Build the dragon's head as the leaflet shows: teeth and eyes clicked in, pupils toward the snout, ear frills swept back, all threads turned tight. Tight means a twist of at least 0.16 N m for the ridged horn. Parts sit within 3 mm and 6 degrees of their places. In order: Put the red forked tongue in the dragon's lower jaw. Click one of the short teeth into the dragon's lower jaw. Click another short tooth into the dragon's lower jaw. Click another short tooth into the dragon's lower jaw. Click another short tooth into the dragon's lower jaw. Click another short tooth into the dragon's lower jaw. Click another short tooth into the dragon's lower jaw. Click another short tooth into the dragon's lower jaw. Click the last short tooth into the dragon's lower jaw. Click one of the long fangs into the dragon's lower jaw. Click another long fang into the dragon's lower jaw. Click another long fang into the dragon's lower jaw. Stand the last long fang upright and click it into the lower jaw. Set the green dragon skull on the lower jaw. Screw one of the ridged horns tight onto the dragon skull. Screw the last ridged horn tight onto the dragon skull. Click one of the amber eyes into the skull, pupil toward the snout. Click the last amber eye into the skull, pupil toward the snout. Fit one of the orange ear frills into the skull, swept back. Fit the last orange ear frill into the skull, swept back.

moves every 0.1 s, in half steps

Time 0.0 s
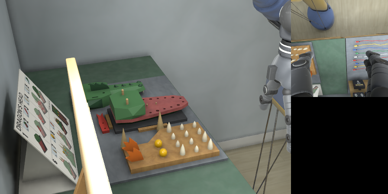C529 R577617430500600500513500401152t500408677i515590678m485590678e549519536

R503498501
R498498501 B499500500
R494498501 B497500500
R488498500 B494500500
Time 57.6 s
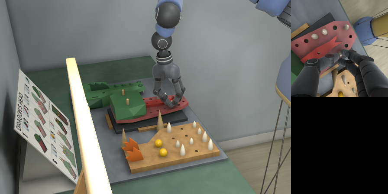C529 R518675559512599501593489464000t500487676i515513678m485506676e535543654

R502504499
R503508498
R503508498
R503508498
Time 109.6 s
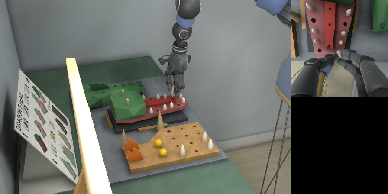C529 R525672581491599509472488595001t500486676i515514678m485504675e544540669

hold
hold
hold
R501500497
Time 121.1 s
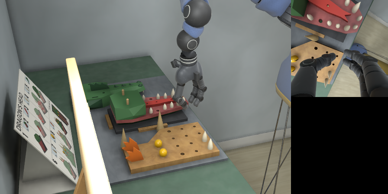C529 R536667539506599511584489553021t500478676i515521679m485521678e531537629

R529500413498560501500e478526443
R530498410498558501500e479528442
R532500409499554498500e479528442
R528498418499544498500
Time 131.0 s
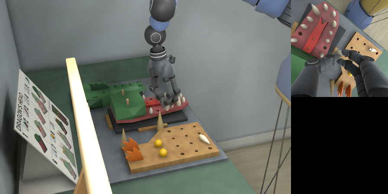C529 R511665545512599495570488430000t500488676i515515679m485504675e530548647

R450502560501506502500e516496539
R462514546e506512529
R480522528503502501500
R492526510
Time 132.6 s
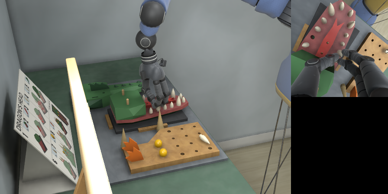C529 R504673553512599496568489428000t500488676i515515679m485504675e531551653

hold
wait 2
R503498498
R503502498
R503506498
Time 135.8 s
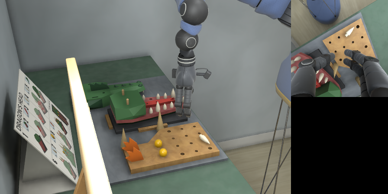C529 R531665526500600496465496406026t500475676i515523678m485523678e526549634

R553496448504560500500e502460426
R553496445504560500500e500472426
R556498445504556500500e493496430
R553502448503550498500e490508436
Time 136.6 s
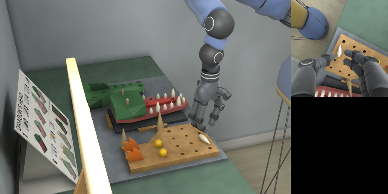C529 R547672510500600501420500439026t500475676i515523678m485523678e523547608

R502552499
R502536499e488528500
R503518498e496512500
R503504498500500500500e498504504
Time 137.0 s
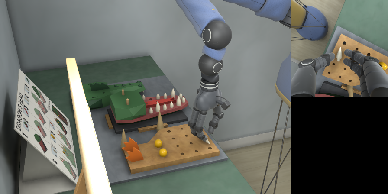C529 R547679510500600500421500439026t500475676i515523678m485523678e521553606

hold
hold
R502500499
R502504499
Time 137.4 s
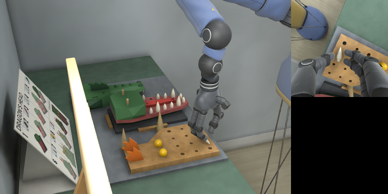C529 R547679510500600500420500439026t500475676i515523678m485523678e521553606

R503508498
R503508498
R503508498500502500500
R502510499
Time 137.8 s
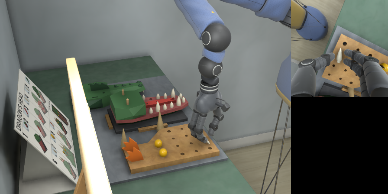C529 R547682510500600500420500440026t500475676i515523678m485523678e520554606

R502510499
R501508497
R502508496
R503508498
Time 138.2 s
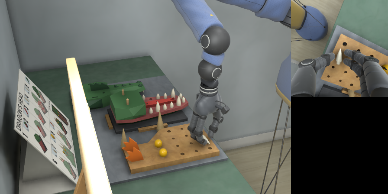C529 R547684510500600500420500440026t500475676i515523678m485523678e520556605

R503508498
R502504499
R502502499
hold
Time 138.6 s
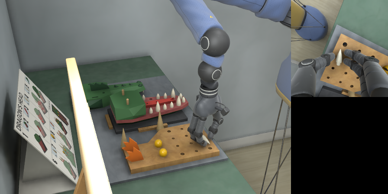C529 R547685510500600500420500440026t500475676i515523678m485523678e519557605

hold
hold
hold
Rm500501500
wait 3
Rt500504500i500496500m500496500
hold
Rt500504500i500496500m500496500
Rt500504500i500496500m500496500
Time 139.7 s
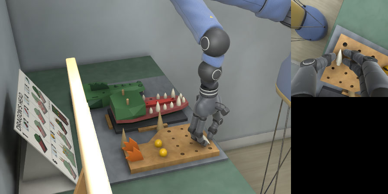C529 R547685510500600500420500440019t500479676i515520678m485520678e519558605

Rt500504500i500496500m500496500
Rt500504500i500496500m500496500
Rt500504500i500496500m500495500
Rt500499500i500496500m500501500
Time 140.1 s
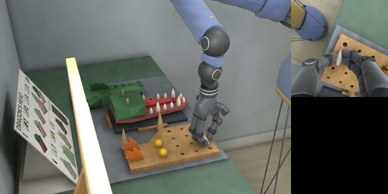C529 R547685510500600500420500440012t500482677i515516678m485517678e519557605

Rt500499500i500496500m500501500
Ri500495500
Rt500501500i500500499m500499500
Rt500505498i500499499m500496499
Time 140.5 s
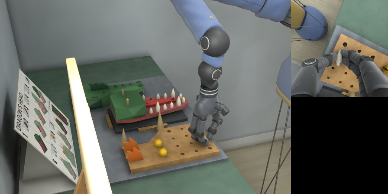C529 R547685510500600500420500440011t500481677i515512678m485518678e519557605

Rt500509497i500497498m500493498
Rt500510496i500494498m500492497
R503496498m500492497
R503494498i500494498m500491497
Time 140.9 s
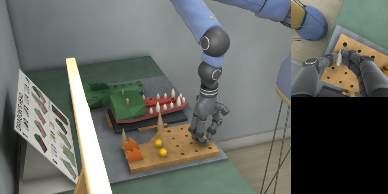C529 R547685510500600500420500440008t500484676i515512677m485517678e519557605

R502488499
R502484499
R502480499
R503476498
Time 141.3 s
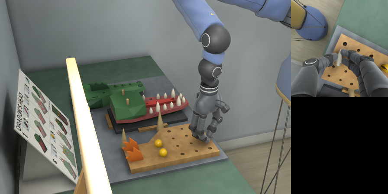C529 R547682510500600500420500440008t500484676i515512677m485517678e520556606

R503478498
R502486499
hold
hold
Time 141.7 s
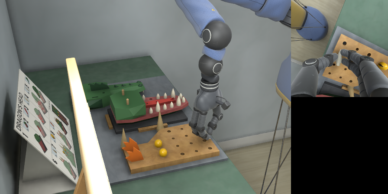C529 R547679510500600500420500440008t500484676i515512677m485517678e521554606

hold
R501490497
R502480496
R503476498495498496500
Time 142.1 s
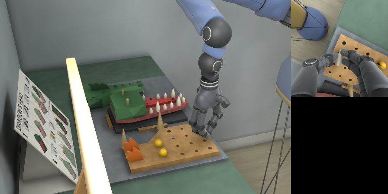C529 R547677510500600500420500440008t500484676i515512677m485517678e521553607

R503478498489496493500
R500478500482496490500
R501480497478494487500
R502480496475494485500e500538598
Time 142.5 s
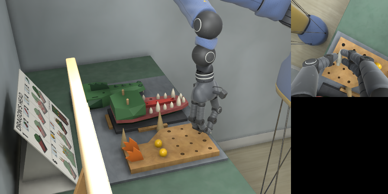C529 R547673509509599487422498437008t500484676i515512677m485517678e521556620

R504482495472496484500e502548601
R502484496469498484500e505558609
R502486496468498482500
R502486496466500483500
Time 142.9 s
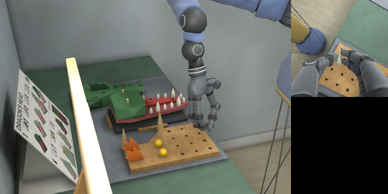C529 R548669508521592466423494436008t500484676i515512677m485517678e522567641

R502488496465502484500
R502492496463504485500
R502494496463506485500
R505498497464508487500e533588594
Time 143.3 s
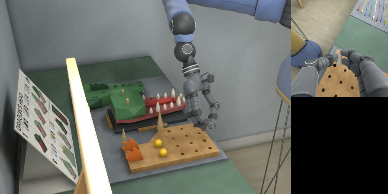C529 R548668507528578444420486441008t500484676i515512677m485517678e526584661

R507498496464512487500
R506502494464514487500
R506504494465516488500
R508508493465518488500
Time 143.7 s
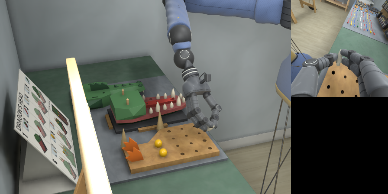C529 R549668506527559424414480454007t500484676i515512677m485517678e533601677

R508508493466522490500e549590566
R506510494469524491500e549584559
R509510495472524491500e549580555
R508514493473526490500e547582544
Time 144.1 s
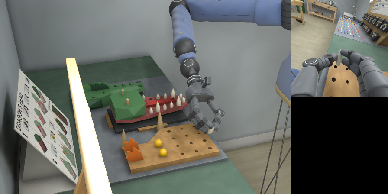C529 R549670505516541410406479473007t500484676i515511677m485517678e542618689

R508514493474528492500
R509514492477528493500
R508514493480528493500
R509514492483528494500
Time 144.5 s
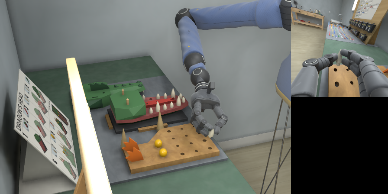C529 R550672504500526404402481495007t500484676i515511677m485517678e549633694

R509514492487528494500
R509512492488526496500
R509512492490526495500e525560499
R508512493490526495500e523558496
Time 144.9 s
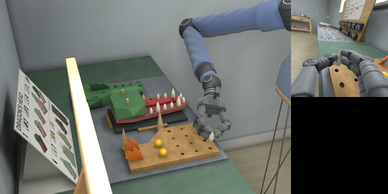C529 R550675503483519403402486515007t500484676i515511677m485517678e555646694

R508510493492522495500t500507497m500490496e522556494
R506510494496516498500e517542497
R505508497
R503506498
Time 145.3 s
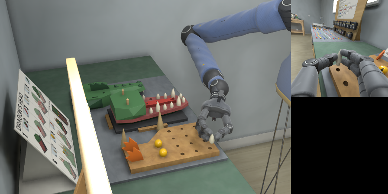C529 R551677502474517405404488524007t500484676i515511677m485516678e557655692

R502504499
R503502498
hold
hold
hold
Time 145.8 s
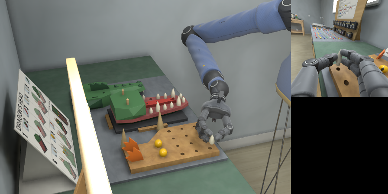C529 R551678502474517405404488524007t500484676i515511677m485516678e558656692

R499504498
R495510499
R496512498
R499510498
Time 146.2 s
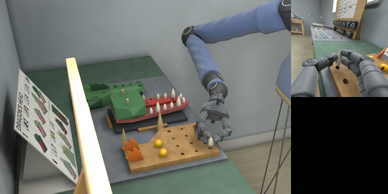C529 R550680502474517405404488524007t500484676i515511677m485516678e558656692

hold
R502500499
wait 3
R502502499
R502504499
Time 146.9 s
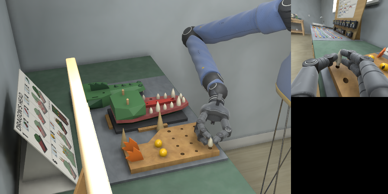C529 R550681502474517405404488524007t500484676i515511677m485516678e558657693

R502504499
R503504498
R503506498
R503504498
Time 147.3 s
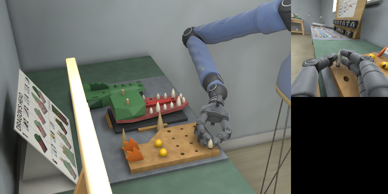C529 R550683502474517405404488524007t500484676i515511677m485516678e559658693

R502504499
hold
R502500499
hold
hold
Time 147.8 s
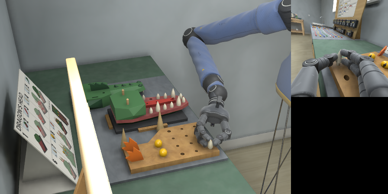C529 R550683502474517405404488524007t500484676i515511677m485516678e559658693

R503498501
R504498502
R505500504
R505500504
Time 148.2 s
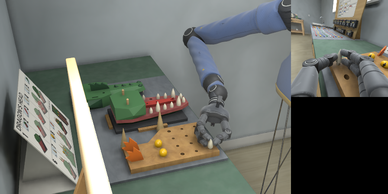C529 R550683503474517405404488524007t500484676i515511677m485516678e560658693

hold
R502502503
R503502505
hold
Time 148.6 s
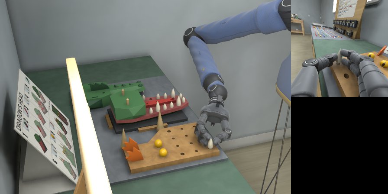C529 R550683504474517405404488524005t500485675i515510677m485515677e560658694

R504504502
R503502501t500503500m500498500
R503500501t500499501i500502501m500502501
hold
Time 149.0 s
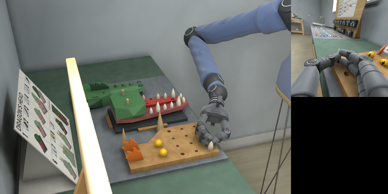C529 R550684504474517405404488524000t500490674i515508676m485511676e561658695

Ri500501501
Rm500500501
hold
Rm500499500
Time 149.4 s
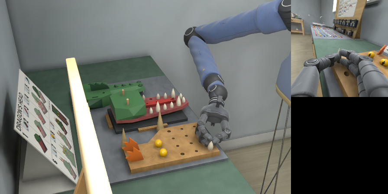C529 R550684504474517405404488524000t500489674i515508677m485512677e561658695

Rt500499501i500502500m500501500
Rt500493502i500508501m500506501
Rt500488502i500514501m500511501
Rt500488501i500513501m500511501
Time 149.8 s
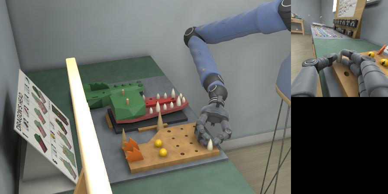C529 R550684504474517405404488524015t500480676i515517677m485519678e561658695

Ri500509501
hold
Rm500501500
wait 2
R504490507
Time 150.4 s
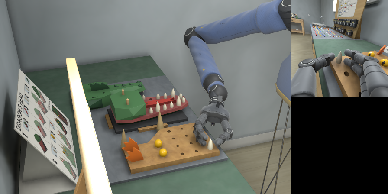C529 R551684504474517405404488524026t500475676i515523678m485524678e561658695

R507482515
R508478516
R508480516
R508480516
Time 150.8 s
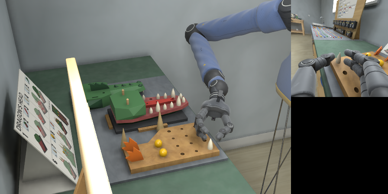C529 R552680509474517405404488524026t500475676i515523678m485524678e563655698

R507482515e511478522
R505488509e507482515
Re503490510
hold
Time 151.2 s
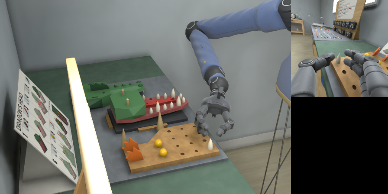C529 R552678510474517405404488524026t500475676i515523678m485524678e564652701

hold
R502488499499498503500i500499500
R501480497501494506500t500503499i500497499m500497499
R500474496504486511500t500502500i500498500m500498500
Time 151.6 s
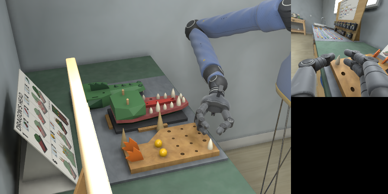C529 R552676510476517404403485521024t500476676i515522678m485523678e563651701

R499474494507478519500t500504499i500497499m500496499
R496476493510470524500t500508498i500493498m500494498
R496478493512466528500t500501500i500499500m500499500
R493478492514464531500t500498501i500502501m500502501e465426493
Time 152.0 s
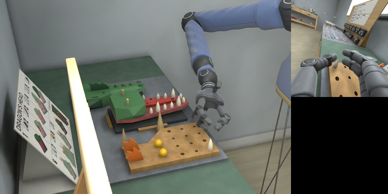C529 R551671509494521402406466499015t500481675i515518677m485519677e558640701

R495478491515462533500
R494478490518460534500t500497501m500502501
R494482490521460534500
R494484490522458536500
